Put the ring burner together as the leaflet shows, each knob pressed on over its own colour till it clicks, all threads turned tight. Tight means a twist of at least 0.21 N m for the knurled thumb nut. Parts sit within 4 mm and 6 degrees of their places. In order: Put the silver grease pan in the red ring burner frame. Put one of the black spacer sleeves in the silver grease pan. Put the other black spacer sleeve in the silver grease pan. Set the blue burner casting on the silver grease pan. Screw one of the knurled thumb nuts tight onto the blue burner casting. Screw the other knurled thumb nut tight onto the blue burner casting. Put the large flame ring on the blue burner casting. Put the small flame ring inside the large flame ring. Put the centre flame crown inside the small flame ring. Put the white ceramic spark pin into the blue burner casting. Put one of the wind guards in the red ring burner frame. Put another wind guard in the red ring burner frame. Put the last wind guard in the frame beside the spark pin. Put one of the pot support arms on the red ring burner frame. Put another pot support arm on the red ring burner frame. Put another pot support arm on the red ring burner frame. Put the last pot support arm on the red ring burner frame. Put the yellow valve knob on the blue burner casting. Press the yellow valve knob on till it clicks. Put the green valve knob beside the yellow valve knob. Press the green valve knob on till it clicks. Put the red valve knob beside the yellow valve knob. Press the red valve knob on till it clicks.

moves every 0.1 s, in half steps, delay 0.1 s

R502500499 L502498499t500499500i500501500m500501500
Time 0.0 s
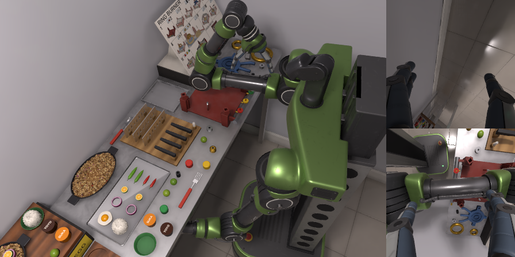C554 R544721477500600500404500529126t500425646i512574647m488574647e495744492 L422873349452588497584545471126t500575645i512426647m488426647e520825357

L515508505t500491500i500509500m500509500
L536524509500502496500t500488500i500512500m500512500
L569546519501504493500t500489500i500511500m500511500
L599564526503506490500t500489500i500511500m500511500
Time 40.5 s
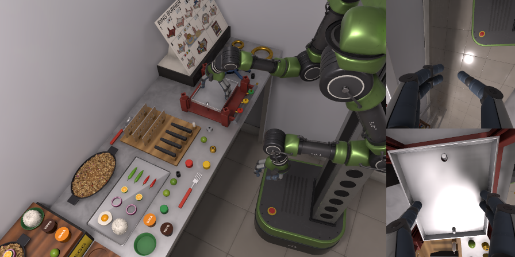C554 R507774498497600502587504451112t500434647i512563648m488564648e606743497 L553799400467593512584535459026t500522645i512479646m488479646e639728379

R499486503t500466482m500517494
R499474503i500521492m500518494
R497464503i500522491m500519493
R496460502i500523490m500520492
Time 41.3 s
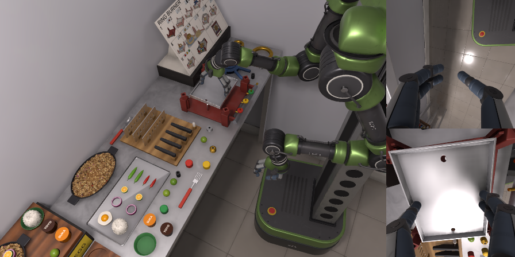C554 R506769499497600502587504451112t500433646i512562648m488563648e605742497 L553799400467593512584535459026t500522645i512479646m488479646e639728379

Ri500529488m500526489
Ri500530487m500527488
Ri500531486m500528488
Ri500532485m500529487
R503498501499498498500i500533485m500530487
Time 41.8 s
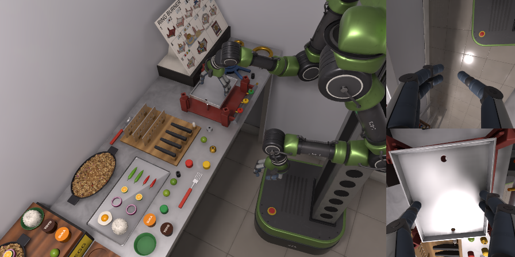C554 R506769499496600502587504451112t500433646i512563648m488563648e605742497 L553799401467593512584535459026t500522645i512479646m488479646e639728379

R501496502499494492500i500534484m500531486
R501496502496490484500i500535484
R501498502496492484500i500536483m500532485
R501504502497494488500i500537482m500533484
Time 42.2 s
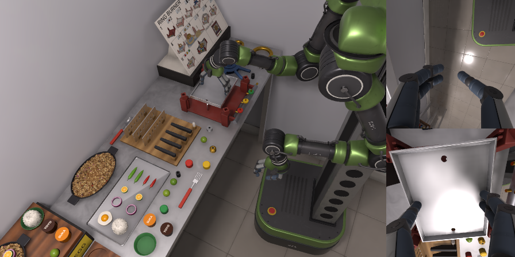C554 R506769499502600501589498454113t500434647i512564648m488564648e601742497 L553799400467593512584535459026t500522645i512479646m488479646e639728379

R501512502499496492500i500537482m500533484
R500516500i500537481m500533484
R502520499i500537481m500533484
R502518499i500537480m500533483
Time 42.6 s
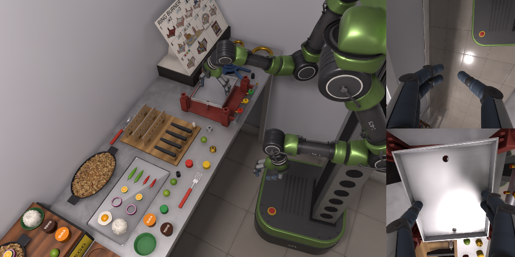C554 R506771499506600501590495456113t500436647i512566648m488566647e600742497 L553799400467593512584535459026t500522645i512479646m488479646e639728379

R504518500i500537480m500533483
Rm500534482
Ri500537479
Ri500538479
Rm500534482
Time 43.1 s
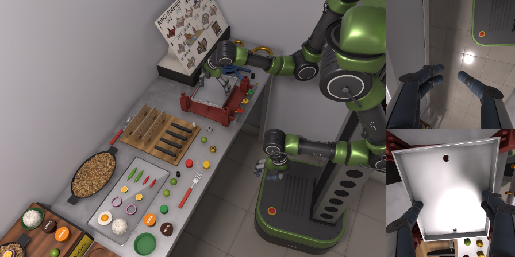C554 R506771499505600501590496456113t500437647i512567647m488567647e600741497 L553799400467593512584535459026t500522645i512479646m488479646e639728379

Ri500538479m500534482
R506516500
R506508500i500538478
R506498500m500534481
R506488498
R506482498
R504480498i500538477
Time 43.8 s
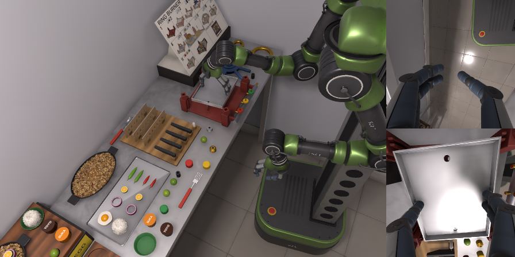C554 R506770499506600501590495456113t500438648i512568647m488568647e600742497 L553799401467593512584535459026t500522645i512479646m488479646e639728379

hold
hold
hold
hold
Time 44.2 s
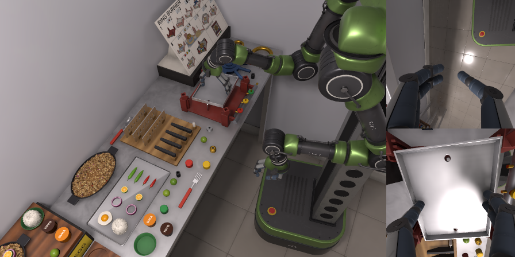C554 R506768499506600500590495456113t500439648i512569647m488569646e600741497 L553799400467593512584535459026t500522645i512479646m488479646e639728379

R503496501502504506500
R504496500505508511500i500537478
R504498498506510510500
R504502498506508508500
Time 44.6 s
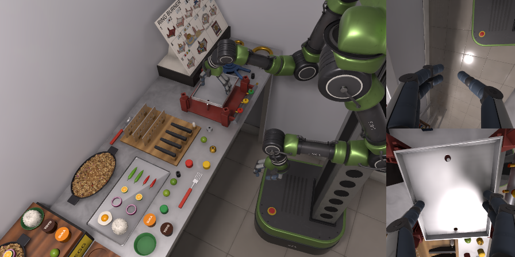C554 R506768499503600502589498454113t500439648i512569647m488569646e601742497 L553799401467594512584535459026t500522645i512479646m488479646e639728379

R502510499m500532482
R502518499501502502500
R502522499
R502520499
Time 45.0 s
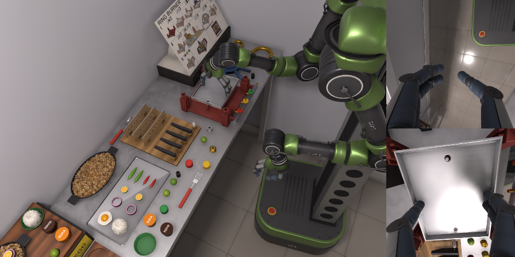C554 R506770499501600504587501451113t500439648i512569647m488569646e603742496 L553799400467593512584535459026t500522645i512479646m488479646e639728379

Rm500532483
hold
hold
hold
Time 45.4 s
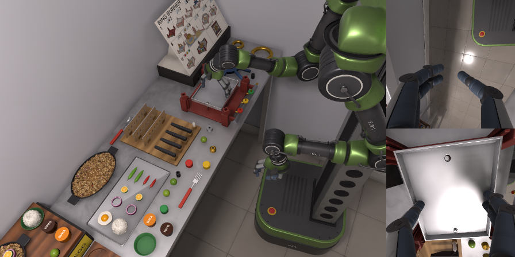C554 R506773499501600503587501451113t500439648i512569647m488569647e604742496 L553799401467593512584535459026t500522645i512479646m488479646e639728379

hold
R502498499
R502498499501500502500
hold
R502500499i500537479
R500504500m500531483
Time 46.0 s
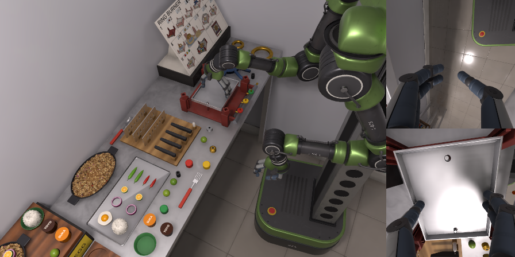C554 R506773499500600504587502451113t500439648i512569647m488569647e604742496 L553799401467593512584535459026t500522645i512479646m488479646e639728379

R501508502
R503516501i500536478
R503522501
R502534499
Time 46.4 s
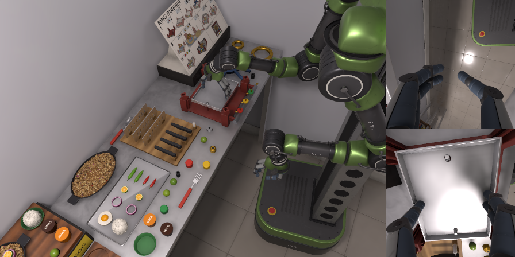C554 R506775499500600504587502451113t500439648i512569647m488569647e604742497 L553799400467593512584535459026t500522645i512479646m488479646e639728379

R502542499
R502542499
R502536499m500530484
R502526499
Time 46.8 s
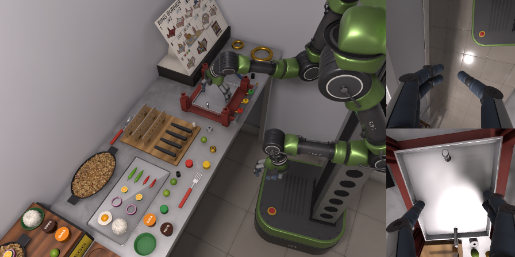C554 R506782499500600504587502451113t500439648i512569647m488569647e606743497 L553799400467593512584535459026t500522645i512479646m488479646e639728379

R503516501
hold
Ri500536479
hold
hold
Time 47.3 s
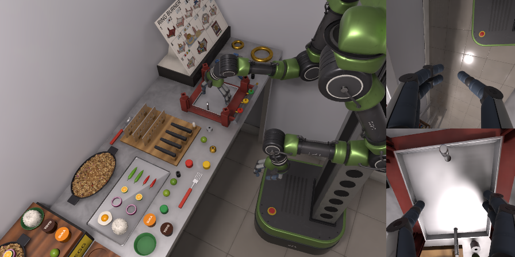C554 R506784499500600503587501451113t500439648i512569647m488569647e606743497 L553799400467593512584535459026t500522645i512479646m488479646e639728379

Rm500529484
hold
Ri500535479
Rm500529485
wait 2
Rt500492495i500502497m500499498 L498478501498502501500
R501496502501502502500t500502497i500490500m500490500 L487456501497508503500
R503484501t500505498i500487501m500488501 L455436506495520509500
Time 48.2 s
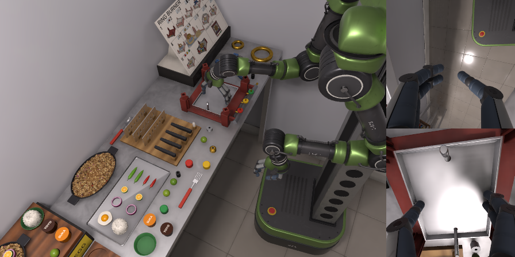C554 R506784499500600503587501451112t500439648i512569646m488569646e606743497 L553798401467593512584535459026t500522645i512479646m488479646e639728379

R503466501t500511500i500485501m500486501 L419430509491536515500
R505434507500504500500t500513500i500486501m500487501 L385436510482556518500
R510410520500510500500t500512500i500487500m500488500 L367448509474572515500
R523408551498526501500t500511500i500487500m500488500 L363456504464584508500
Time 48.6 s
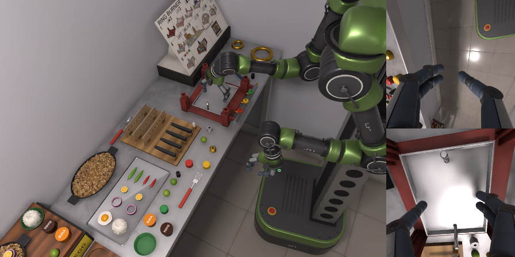C554 R506780500500600503587502450089t500447646i512553646m488554647e606743497 L542789402463592514573538444026t500522645i512479646m488479646e633732380

R541424585498544501500t500512500i500488500m500489500 L370462499461590499500
R564454608498562501500t500512500i500488500m500488500 L385464493458592487500
R587478616498574501500t500512500i500488500m500488500 L394464489459592478500
R609494609499578503500t500512500i500488500m500488500 L391464488460594477500
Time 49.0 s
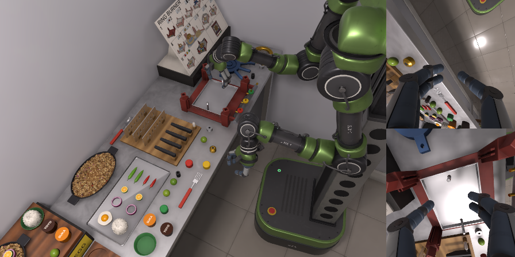C554 R513767513500600502572502430058t500463646i512537646m488539647e607743499 L519782401471595512532522408026t500522645i512479646m488479646e608742386

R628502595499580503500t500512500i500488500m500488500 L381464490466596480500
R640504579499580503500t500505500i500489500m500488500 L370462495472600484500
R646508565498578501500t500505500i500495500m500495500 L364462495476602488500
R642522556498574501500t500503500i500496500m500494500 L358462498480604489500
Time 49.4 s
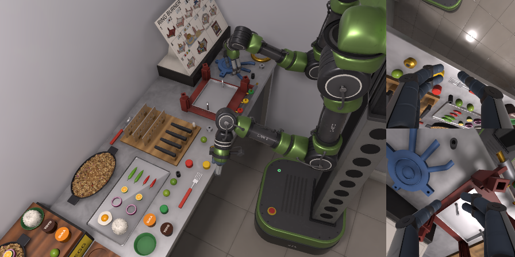C554 R532767528498600501536501407033t500474646i512524647m488526647e620744498 L500776400487599506481504402026t500522645i512479646m488479646e589744393

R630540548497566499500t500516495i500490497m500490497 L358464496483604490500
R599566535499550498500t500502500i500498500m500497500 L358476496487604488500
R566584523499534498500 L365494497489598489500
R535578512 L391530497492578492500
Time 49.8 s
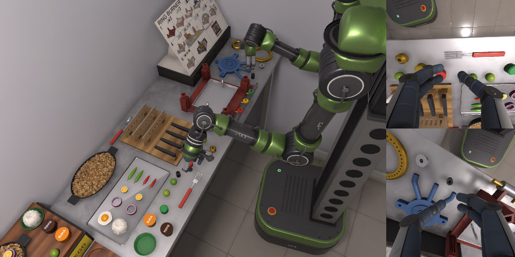C554 R549772535498600500505500400017t500484643i512518645m488519645e630743496 L480772400496600503437499423026t500522645i512479646m488479646e575743395

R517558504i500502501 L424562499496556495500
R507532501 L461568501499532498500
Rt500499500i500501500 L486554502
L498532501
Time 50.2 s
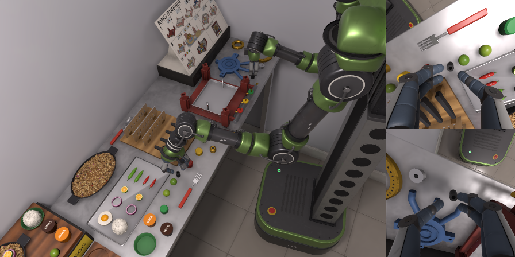C554 R553783536499600500497500400026t500478646i512521647m488521647e635743494 L465780399501600500413501451026t500522645i512479646m488479646e564741396

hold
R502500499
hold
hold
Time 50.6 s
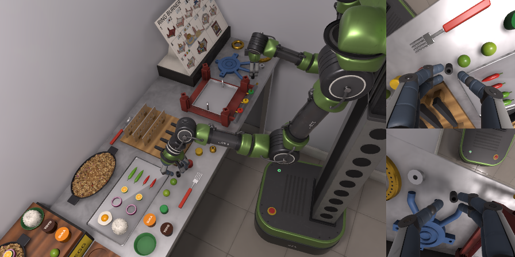C554 R554783536499600500497500400027t500477646i512521647m488521647e635743494 L465783399500600500412500452026t500522645i512479646m488479646e565741396

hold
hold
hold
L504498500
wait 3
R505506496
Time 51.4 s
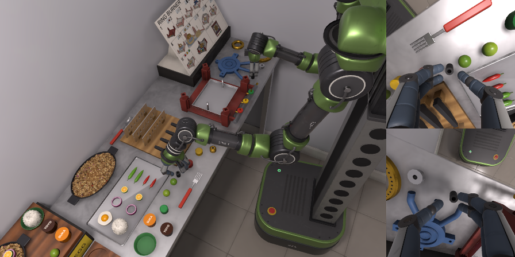C554 R554783536499600500497500400027t500477646i512521647m488521647e635743494 L465783399500600500412500452026t500522645i512479646m488479646e565741396

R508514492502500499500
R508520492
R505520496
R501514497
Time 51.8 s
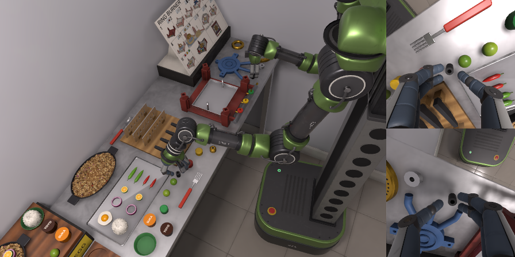C554 R554786535499600501497501400027t500477646i512521647m488521647e637742494 L465783399500600500412500452026t500522645i512479646m488479646e565741396

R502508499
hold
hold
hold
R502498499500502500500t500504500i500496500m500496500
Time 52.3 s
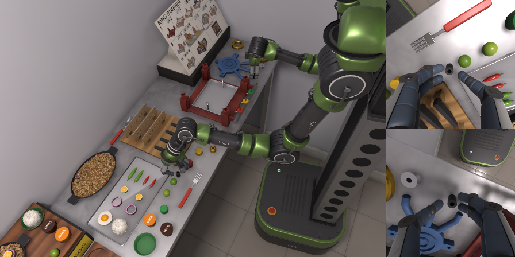C554 R554787535499600501497501400027t500477646i512521647m488521647e637742494 L465783399500600500412500452026t500522645i512479646m488479646e565741396

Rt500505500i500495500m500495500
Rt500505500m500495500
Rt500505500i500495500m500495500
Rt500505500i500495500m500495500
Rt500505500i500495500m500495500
